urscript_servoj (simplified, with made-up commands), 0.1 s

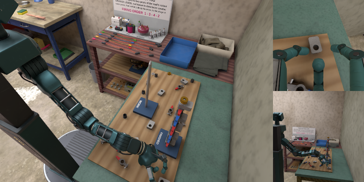R joints 100 47 62 29 -54 99, -33 -700 57, -33 -58 -75, -78 61 -13, 49, tips 0 -34 146, 37 21 152, 19 -11 99. Torso joints 546. Base. Camera -255 -682 842, 63 27 -73, 40 -91 2
servoj([1.7470, 0.8130, 1.0741, 0.5111, -0.9438, 1.7317])
rq_move(171)
set_thumb([0.000, -0.034, 0.146])
set_index([0.037, 0.021, 0.152])
set_middle([0.019, -0.011, 0.099])
set_torso([0.546])
set_base([0.000, 0.000, 0.0000])

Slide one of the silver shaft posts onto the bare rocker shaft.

servoj([1.7467, 0.8726, 0.8895, 0.5774, -0.8399, 1.6418])
rq_move(170)
set_thumb([0.000, -0.035, 0.146])
set_index([0.038, 0.022, 0.153])
set_middle([0.019, -0.010, 0.099])
set_base([0.000, 0.000, 0.0001])
